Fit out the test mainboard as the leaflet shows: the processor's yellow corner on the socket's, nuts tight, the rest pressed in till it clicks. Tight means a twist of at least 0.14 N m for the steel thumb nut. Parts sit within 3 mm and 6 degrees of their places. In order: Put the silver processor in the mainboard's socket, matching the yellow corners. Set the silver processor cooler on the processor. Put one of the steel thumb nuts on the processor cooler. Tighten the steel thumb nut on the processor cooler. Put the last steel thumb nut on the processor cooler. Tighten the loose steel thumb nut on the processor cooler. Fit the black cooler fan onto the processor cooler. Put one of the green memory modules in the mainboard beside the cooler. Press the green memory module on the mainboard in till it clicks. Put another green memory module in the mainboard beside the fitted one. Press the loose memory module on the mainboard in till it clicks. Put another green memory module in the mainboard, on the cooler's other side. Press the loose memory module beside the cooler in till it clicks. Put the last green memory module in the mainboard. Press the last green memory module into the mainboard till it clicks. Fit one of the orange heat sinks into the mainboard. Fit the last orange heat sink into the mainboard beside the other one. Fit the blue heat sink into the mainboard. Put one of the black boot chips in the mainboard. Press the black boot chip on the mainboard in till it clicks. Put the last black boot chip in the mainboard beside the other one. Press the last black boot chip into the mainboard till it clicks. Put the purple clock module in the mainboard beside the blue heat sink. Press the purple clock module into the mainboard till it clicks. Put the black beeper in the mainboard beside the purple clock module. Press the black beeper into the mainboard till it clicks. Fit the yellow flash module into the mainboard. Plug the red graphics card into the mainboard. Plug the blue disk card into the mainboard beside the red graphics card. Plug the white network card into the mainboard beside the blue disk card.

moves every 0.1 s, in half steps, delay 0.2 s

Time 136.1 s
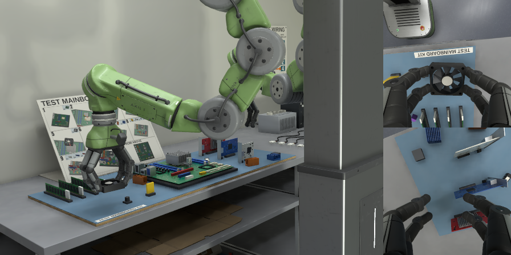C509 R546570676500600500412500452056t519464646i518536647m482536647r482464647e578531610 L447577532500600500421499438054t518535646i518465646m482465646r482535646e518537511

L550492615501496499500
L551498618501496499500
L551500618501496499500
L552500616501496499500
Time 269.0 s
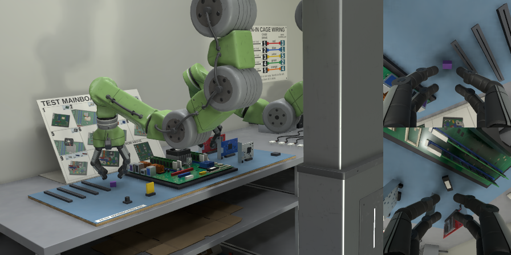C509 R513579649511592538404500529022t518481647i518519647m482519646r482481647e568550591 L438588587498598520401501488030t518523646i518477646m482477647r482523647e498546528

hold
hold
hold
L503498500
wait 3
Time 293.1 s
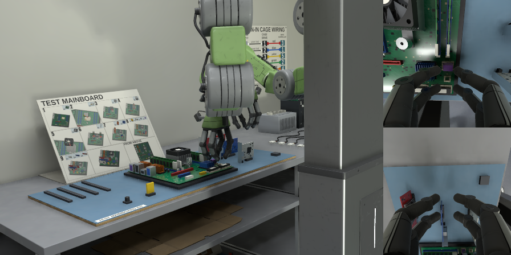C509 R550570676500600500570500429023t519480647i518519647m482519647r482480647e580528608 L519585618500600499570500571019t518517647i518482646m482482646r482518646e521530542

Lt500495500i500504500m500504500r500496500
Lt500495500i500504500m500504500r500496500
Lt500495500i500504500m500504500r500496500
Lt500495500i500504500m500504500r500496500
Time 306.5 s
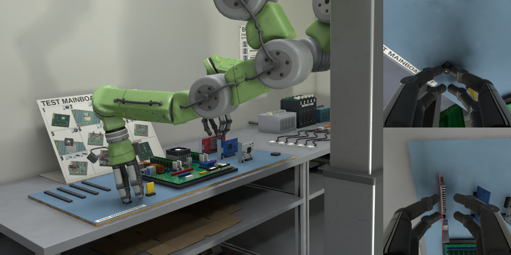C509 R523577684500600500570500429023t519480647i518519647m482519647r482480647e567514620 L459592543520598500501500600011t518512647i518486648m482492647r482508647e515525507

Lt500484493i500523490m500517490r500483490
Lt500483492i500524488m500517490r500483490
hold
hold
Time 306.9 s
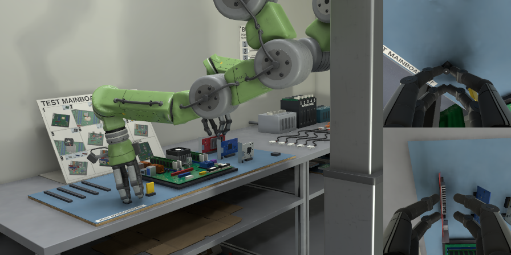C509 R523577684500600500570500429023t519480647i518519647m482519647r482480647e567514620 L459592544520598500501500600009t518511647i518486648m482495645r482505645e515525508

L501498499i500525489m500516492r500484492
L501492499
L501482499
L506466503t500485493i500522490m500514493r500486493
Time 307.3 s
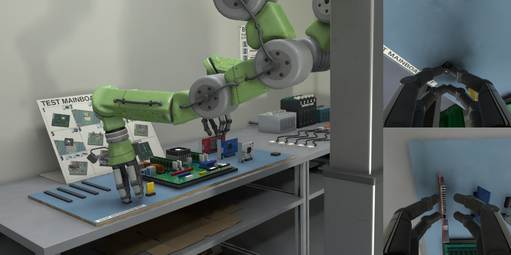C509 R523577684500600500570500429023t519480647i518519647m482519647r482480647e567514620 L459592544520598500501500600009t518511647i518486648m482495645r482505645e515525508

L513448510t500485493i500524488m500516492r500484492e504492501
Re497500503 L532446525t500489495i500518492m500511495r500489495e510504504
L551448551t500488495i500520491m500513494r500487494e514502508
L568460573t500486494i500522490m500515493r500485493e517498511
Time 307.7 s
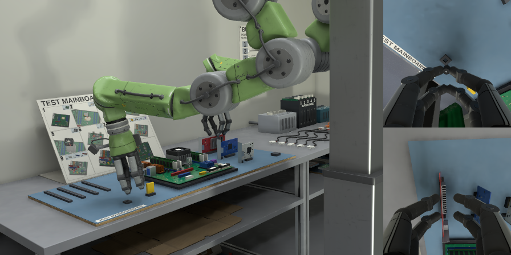C509 R523577684500600500570500429023t519480647i518519647m482519647r482480647e567514620 L461584545520598500501500600007t518510647i518487648m482495645r482505645e516523507

L577476585t500484492i500523488m500517491r500483491
L583488587
L584494589t500484493i500523489
L587498589
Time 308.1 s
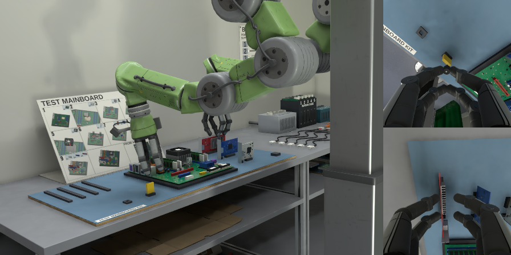C509 R523577684500600500570500429023t519480647i518519647m482519647r482480647e567514620 L475577560519598499501500600007t518510647i518487647m482495645r482505645e520524509

L585500590e505506532
L584500589
L584500589
L584500589
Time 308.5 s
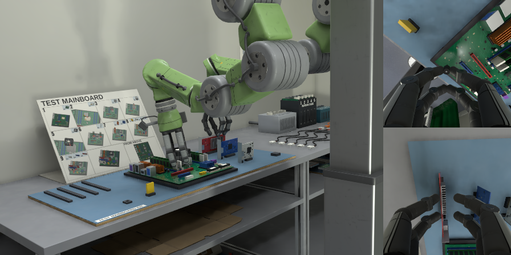C509 R523577684500600500570500429023t519480647i518519647m482519647r482480647e567514620 L492577579519598499501501600007t518510647i518487647m482495645r482505645e521526514

L584498589503500500500
L585500590
L584506589
L577512582
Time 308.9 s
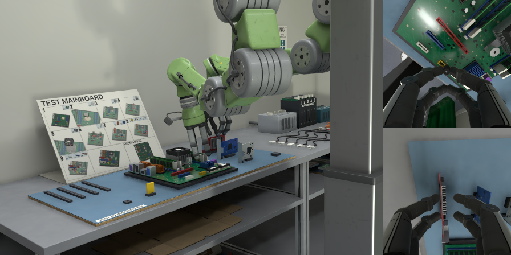C509 R523577684500600500570500429023t519480647i518519647m482519647r482480647e567514620 L509577597519598499501501600007t518510647i518487647m482495645r482505645e522527524

L565520568
L546526547
L527528526
L512524511
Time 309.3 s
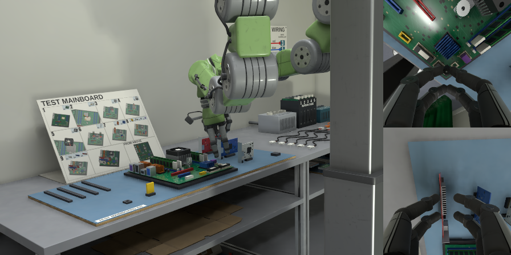C509 R523577684500600500570500429023t519480647i518519647m482519647r482480647e567514620 L524581613519598499501501600007t518510647i518487647m482495645r482505645e525527537

L503516503
L501508499t500488494i500517493m500511495r500489495
Lt500492496i500511496m500506497r500494497
Lt500491496
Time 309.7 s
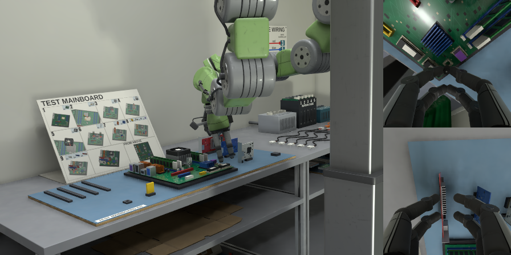C509 R523577684500600500570500429023t519480647i518519647m482519647r482480647e567514620 L526585616520598499501500600007t518510647i518487647m482495645r482505645e526529540

hold
hold
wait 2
L497498494
hold
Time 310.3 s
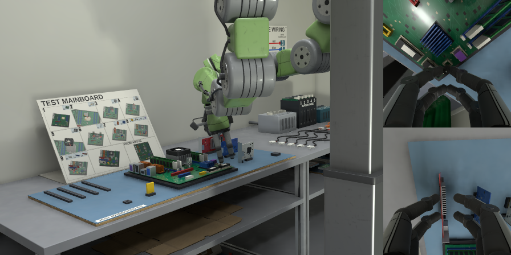C509 R523577684500600500570500429023t519480647i518519647m482519647r482480647e567514620 L526585616520598500501500600008t518510647i518487648m482494645r482506645e526529540

hold
hold
L499502501494500500500
L499502504490500499500
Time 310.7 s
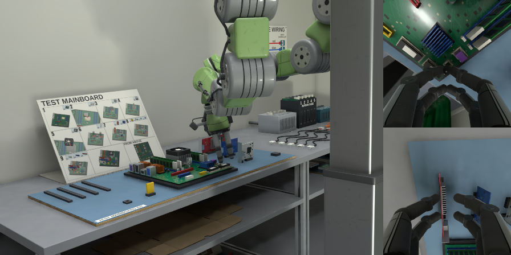C509 R523577684500600500570500429023t519480647i518519647m482519647r482480647e567514620 L526585616520598500501500600008t518510647i518487648m482494645r482506645e526529540

L499500504492500500500
L500500500
L500504497
L500508494
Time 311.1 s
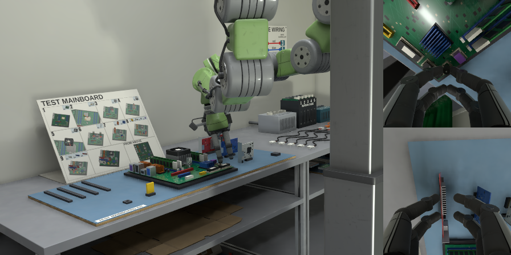C509 R523577684500600500570500429023t519480647i518519647m482519647r482480647e567514620 L526586617520598495501505600008t518510647i518487648m482494645r482506645e525527543

L500508494
L500506497
hold
hold
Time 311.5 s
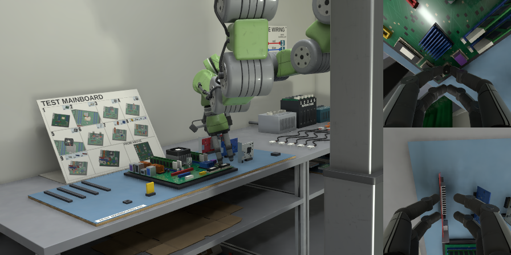C509 R523577684500600500570500429023t519480647i518519647m482519647r482480647e567514620 L526587617520598495501505600008t518511647i518487648m482494645r482506645e526528543

Lt500490496i500514495m500508497r500492497
Lt500488495i500516494m500510495r500490495
Lt500490496i500513495m500509496r500491496
Lt500497499i500504499m500503499r500497499
Lt500501500i500499500m500499500r500501500
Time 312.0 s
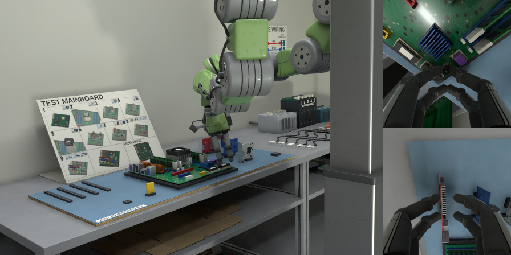C509 R523577684500600500570500429023t519480647i518519647m482519647r482480647e567514620 L526588617519598495501505600007t518510647i518487648m482494645r482506645e526528544

Lt500502500i500499500m500498500r500502500
Lt500502500i500498500m500498500r500502500
Lt500502500i500498500m500498500r500502500
Lt500505499i500495499m500494500r500506500
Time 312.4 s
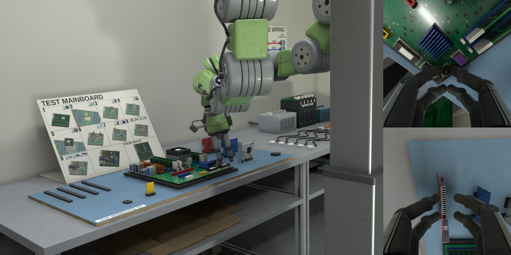C509 R523577684500600500570500429023t519480647i518519647m482519647r482480647e567514620 L526588617519598495501505600011t518512647i518485648m482492646r482508646e526528544

Li500497499m500493500r500507500
Lt500503500i500500499m500494501r500506501
Lm500496501r500504501
hold
Lt500499500
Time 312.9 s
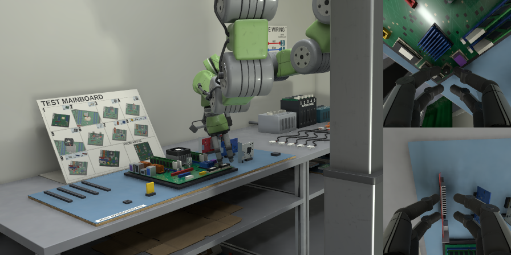C509 R523577684500600500570500429023t519480647i518519647m482519647r482480647e567514620 L526588617519598495501505600019t518517646i518482647m482486646r482514646e526528543

Lm500499500
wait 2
L500496497
L501494496
L501490496501500501500
L501488496503500506500
L501488496503500511500
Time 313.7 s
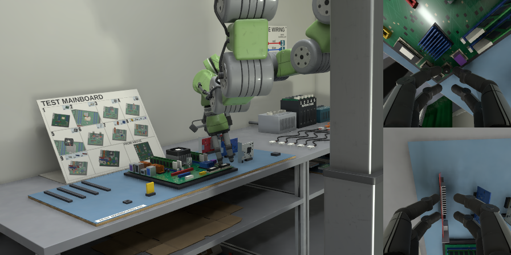C509 R523577684500600500570500429023t519480647i518519647m482519647r482480647e567514620 L526587617519598495501505600018t518516647i518483647m482484646r482516646e526528543

L503490494505500515500
L504492496505500518500
L504492496505500521500
L504494496505500518500
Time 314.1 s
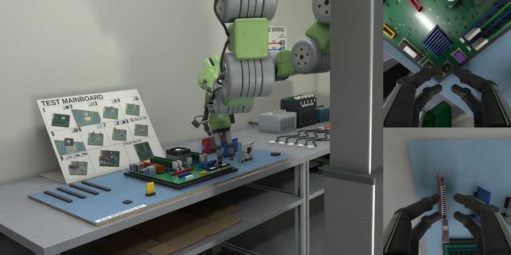C509 R523577684500600500570500429023t519480647i518519647m482519647r482480647e567514620 L526585617511599498500502600018t518516647i518483647m482484646r482516646e527528541

L501496496503500511500
hold
hold
hold
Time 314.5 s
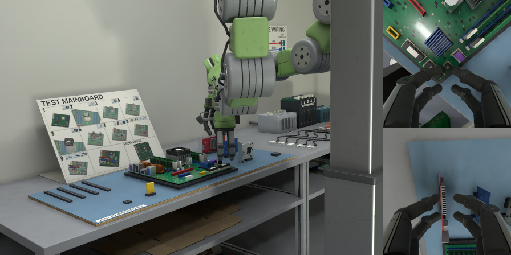C509 R523577684500600500570500429023t519480647i518519647m482519647r482480647e567514620 L526584616500600500500500600018t518516647i518483647m482484646r482516646e530529539

L500500497t500494500i500505500m500505500r500495500
hold
L500502497t500494500i500505500r500495500
L500502497t500494500i500505500m500505500r500495500
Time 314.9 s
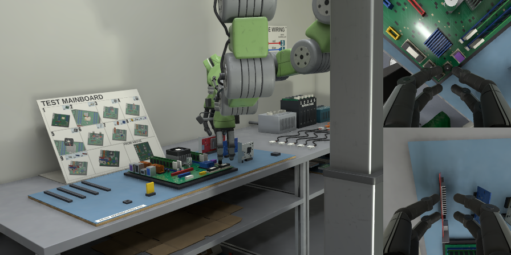C509 R523577684500600500570500429023t519480647i518519647m482519647r482480647e567514620 L526585616500600500500500600013t518513647i518485647m482486647r482514647e530529539

L500506497t500494500i500505500m500505500r500495500
L501512496t500495500i500505500m500505500r500495500
L500514494501502501500i500506500m500505500r500495500
L500518492t500496498i500506497m500504498r500495498
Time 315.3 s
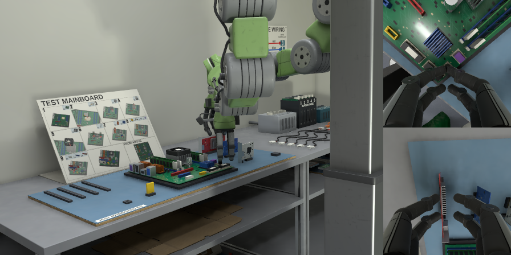C509 R523577684500600500570500429023t519480647i518519647m482519647r482480647e567514620 L526586616500600500500500600000t518506647i518491647m482491647r482508647e530529539

L500522492t500491496i500514494m500512494r500488494
L500526492t500485493i500520490m500519490r500481490
Lt500485493i500522490m500520490r500481490
Li500522489m500519490
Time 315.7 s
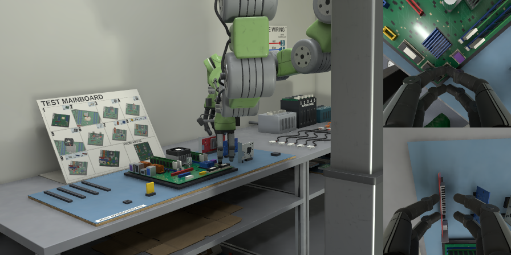C509 R523577684500600500570500429023t519480647i518519647m482519647r482480647e567514620 L526586617499600502501498600000t518505646i518491647m482494646r482505646e530530539

L498524490
hold
L498522490i500521490m500518491
L498510493t500492496i500515493m500511494r500489494
L500498494t500504499i500501498m500498499r500502499
L500484494497498497500t500512500i500492500m500489500r500511500
